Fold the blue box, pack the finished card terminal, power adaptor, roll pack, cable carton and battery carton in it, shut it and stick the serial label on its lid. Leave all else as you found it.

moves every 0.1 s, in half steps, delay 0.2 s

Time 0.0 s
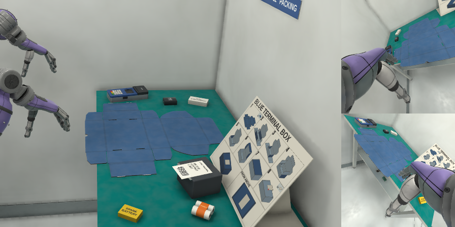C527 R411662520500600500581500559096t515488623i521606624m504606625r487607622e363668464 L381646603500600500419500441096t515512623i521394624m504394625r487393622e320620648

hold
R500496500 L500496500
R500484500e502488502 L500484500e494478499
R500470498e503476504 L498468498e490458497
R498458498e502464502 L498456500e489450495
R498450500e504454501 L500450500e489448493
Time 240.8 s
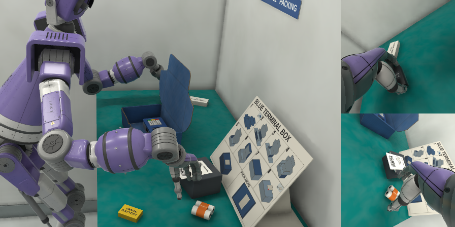C527 R524683486524597491537500593082t515499625i521594626m504597625r487595621e436651473 L510701686502600495403500475059t516490624i521416625m504415625r487415622e418680670

Rt500502500i500499500m500499500 L477454495500506500500
Rt500499500i500502500m500499500 L460458487500510502500
L447464477500514502500
L438470470500514500500
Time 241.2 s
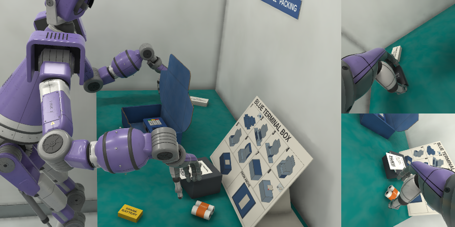C527 R524683486524597491537500593077t515502625i521592626m504595625r488595621e436651473 L505691684502600495402500479059t516490624i521416625m504415625r487415622e417679673

L434478470498514500500e456510500
L438482470498516502500
L445484469500518502500
L456486470500522500500
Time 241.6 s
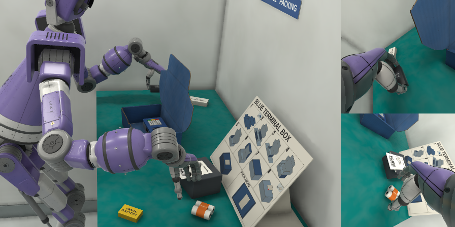C527 R524683486524597491537500593080t515499625i521594626m504595625r488595621e436651473 L491685678501600495401501490059t516490624i521416625m504415625r487415622e407681673

L464488468498526500500
L469492466498528502500t499482498r501503500
L473494465500528502500
L479494462500528500500
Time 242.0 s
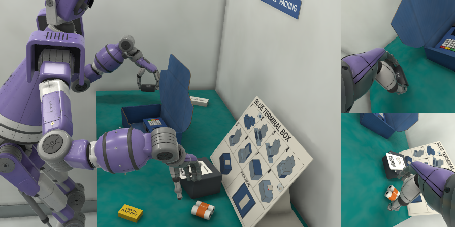C527 R524683486524597491537500593080t515499625i521594626m504595625r488595621e436651473 L482682670500600495401500511059t516490624i521416625m504415625r487415622e402681674

L483492460498528500500
L484492458498528500500e498492512
L486494457500528500500e495486523
L488498455500528502500
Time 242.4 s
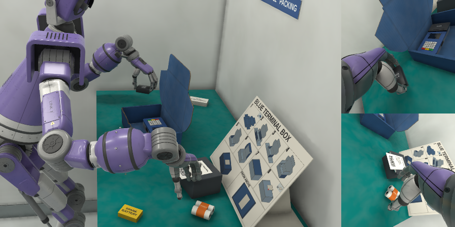C527 R524683486524597491537500593080t515499625i521594626m504595625r488595621e436651473 L478681660499600495405501533059t515490624i521416625m504415625r488415622e400680676

L490500457500528500500
L494502454498528500500
L498502454498528500500
L502500451500528500500
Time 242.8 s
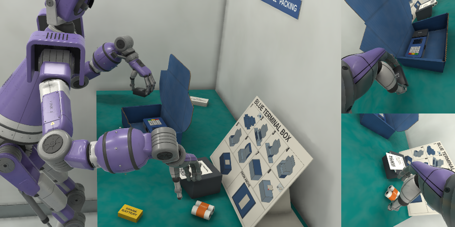C527 R524683486524597491537500593080t515499625i521594626m504595625r488595621e436651473 L476681652498600496413500549059t515490624i521416625m504415625r488415622e401678678

L501498449500528500500
L505498447500528500500
R502502502 L507498445500528500500e534486512
R515508506500500502500 L507496445498528500500
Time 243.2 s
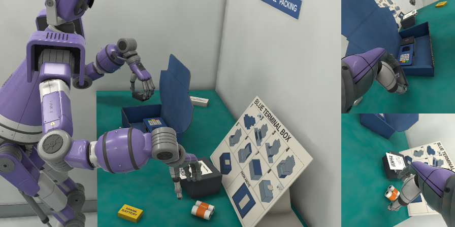C527 R524683486524597491537500593080t515499625i521594626m504595625r488595621e436651473 L477681641497600497426500567059t515490624i521416625m504415625r488415622e407678677

R530512512501502504500 L505498445498528500500
R538516513501502504500 L502502441500528500500
R536518511503502504500 L498506440500528500500
R531522508503502504500 L491510435498528498500
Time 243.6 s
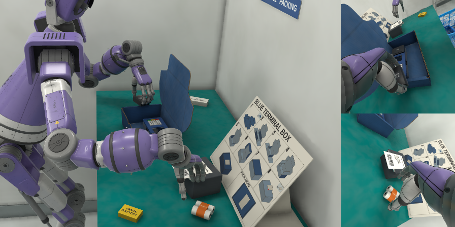C527 R529686488521597491538501592080t515499625i521594626m504595625r488595621e441650474 L478681628496600498442500581059t515490624i521416625m504415625r488415622e416677677

R529524504501502504500 L489512435498528500500
R526526501501502504500 L491516449500526500500
R522530497503502504500 L494524467500522500500
R517532494503502504500 L496542482500514500500
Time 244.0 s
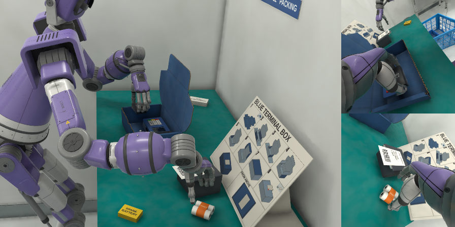C527 R537692489517598492540501592080t515499625i521594626m504595625r488595621e449651478 L476684614495600499463500593059t515490624i521416625m504415625r488415622e422678671

R511534492 L495562495
R505536495 L498570502
R502538498500500500500 L501568504
R502540498 L502550500e473512491
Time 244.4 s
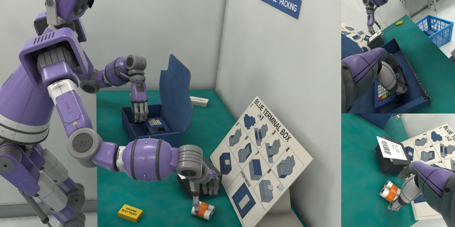C527 R539699488516599493540500592080t515499625i521594626m504595625r488595621e453653482 L475696613495600499466499594059t515490624i521416625m504415625r488415622e416681671

R502536498 L502530498
R500522500 L500514498
hold
hold
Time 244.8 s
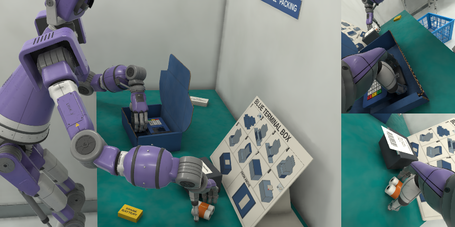C527 R539706488515599493540500592080t515499625i521594626m504595625r488595621e454655484 L475704612495600499466500594059t515490624i521416625m504415625r488415622e412682669

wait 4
R500498498
hold
hold
Lt501482498i499510500
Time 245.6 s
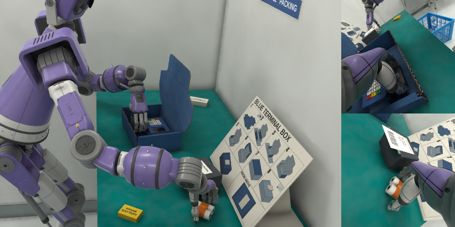C527 R539706487516599493540500592080t515499625i521594626m504595625r488595621e454655484 L475704612495600499466500594059t515490624i521416625m504415625r488415622e412682669

hold
R498500500t500503500i500495500m500494500r500494500 L500502500
R496500503t500509500i500489500m500489500r500489500 L502504500
Rt500510500i500489500m500488500r500488500
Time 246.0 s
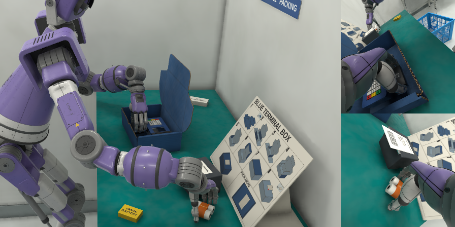C527 R538706487516599493540500592076t515501625i521592626m504592625r488592621e454655484 L475704613495600499466500594059t516490624i521416626m504415625r488415622e412682669

Rt500509500i500496500m500495500r500495500 L500502500
Rt500502500i500496500m500496500r500496500
Rt500502500i500497500
Rt500502500
